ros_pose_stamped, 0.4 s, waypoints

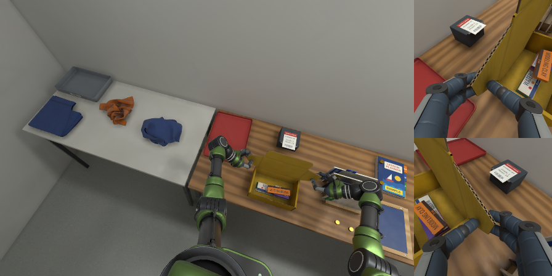R 652 -167 171, 51 56 -65, 81 -57 14, 12, tips 0 -15 145, 12 14 147, -12 14 147. L 651 178 171, 51 -56 -65, -81 -57 -14, 11, tips 0 15 145, 12 -14 147, -12 -14 147. Base. Camera 142 231 1228, 46 17 -87, 33 -94 -1
right_pose: {position: {x: 0.6522, y: -0.1668, z: 0.1707}, orientation: {x: -0.794, y: -0.442, z: -0.396, w: 0.132}}
right_gripper: {position: 0.0123}
right_thumb: {thumb_x: 0.0000, thumb_y: -0.0154, thumb_z: 0.1453}
right_index: {index_x: 0.0115, index_y: 0.0143, index_z: 0.1465}
right_middle: {middle_x: -0.0115, middle_y: 0.0136, middle_z: 0.1470}
left_pose: {position: {x: 0.6505, y: 0.1785, z: 0.1705}, orientation: {x: 0.793, y: -0.443, z: 0.396, w: 0.133}}
left_gripper: {position: 0.0115}
left_thumb: {thumb_x: 0.0000, thumb_y: 0.0145, thumb_z: 0.1454}
left_index: {index_x: 0.0115, index_y: -0.0137, index_z: 0.1467}
left_middle: {middle_x: -0.0115, middle_y: -0.0144, middle_z: 0.1469}
base: {forward: 0.0000, left: 0.0000, turn_left: 0.000}

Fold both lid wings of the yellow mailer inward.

right_pose: {position: {x: 0.6521, y: -0.1667, z: 0.1708}, orientation: {x: -0.794, y: -0.442, z: -0.396, w: 0.132}}
right_gripper: {position: 0.0038}
right_thumb: {thumb_x: 0.0000, thumb_y: -0.0146, thumb_z: 0.1454}
right_index: {index_x: 0.0115, index_y: 0.0065, index_z: 0.1466}
right_middle: {middle_x: -0.0115, middle_y: 0.0101, middle_z: 0.1463}
left_pose: {position: {x: 0.6504, y: 0.1785, z: 0.1706}, orientation: {x: 0.793, y: -0.443, z: 0.396, w: 0.133}}
left_gripper: {position: 0.0033}
left_thumb: {thumb_x: 0.0000, thumb_y: 0.0132, thumb_z: 0.1456}
left_index: {index_x: 0.0115, index_y: -0.0060, index_z: 0.1468}
left_middle: {middle_x: -0.0115, middle_y: -0.0122, middle_z: 0.1470}
